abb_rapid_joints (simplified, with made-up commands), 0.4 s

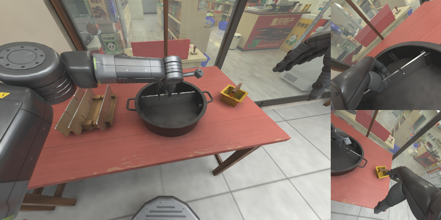R joints 138 72 -81 114 -87 98 -138, 432 -329 281, 0 0 -100, 100 0 0, 96, tips 15 -12 123, 21 106 124, 4 106 125, -13 107 122, -28 104 102. L joints 118 10 -106 84 66 -74 88, 621 -14 76, 7 2 -100, -99 -13 -7, 4, tips 15 -36 124, 22 -55 126, 4 -55 125, -10 -43 56, -22 -42 51. Torso joints 159. Base. Camera 181 -1 435, 67 1 -74, 1 -100 0
T_ROB_R: MoveAbsJ [138.4,71.7,-81.4,113.7,-86.6,97.9,-137.8], v10, fine, tool0;
T_ROB_R: g_MoveTo 96.0;
T_ROB_R: Set_thumb [15.0,-12.0,123.1];
T_ROB_R: Set_index [21.1,105.6,124.2];
T_ROB_R: Set_middle [4.0,106.3,125.3];
T_ROB_R: Set_ring [-12.5,106.7,121.6];
T_ROB_R: Set_little [-28.1,104.4,102.2];
T_ROB_L: MoveAbsJ [118.4,9.5,-106.5,83.9,66.2,-74.0,87.8], v10, fine, tool0;
T_ROB_L: g_MoveTo 3.6;
T_ROB_L: Set_thumb [14.6,-36.2,123.7];
T_ROB_L: Set_index [21.6,-55.1,125.7];
T_ROB_L: Set_middle [4.4,-54.5,125.0];
T_ROB_L: Set_ring [-9.8,-42.7,55.9];
T_ROB_L: Set_little [-21.8,-41.7,51.1];
Set_torso [159.5];
Set_base [0.0,0.0,0.0];

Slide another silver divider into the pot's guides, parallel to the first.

T_ROB_R: MoveAbsJ [138.4,71.7,-81.5,113.8,-86.6,97.9,-137.7], v10, fine, tool0;
T_ROB_L: MoveAbsJ [124.8,18.7,-103.2,88.8,72.9,-72.4,74.6], v200, fine, tool0;
T_ROB_L: g_MoveTo 18.0;
T_ROB_L: Set_thumb [14.5,-30.3,124.5];
T_ROB_L: Set_index [23.3,-63.5,125.6];
T_ROB_L: Set_middle [5.9,-62.8,125.6];
T_ROB_L: Set_ring [-9.8,-40.6,63.6];
T_ROB_L: Set_little [-20.8,-39.1,56.5];
Set_base [-0.1,-0.1,0.0];
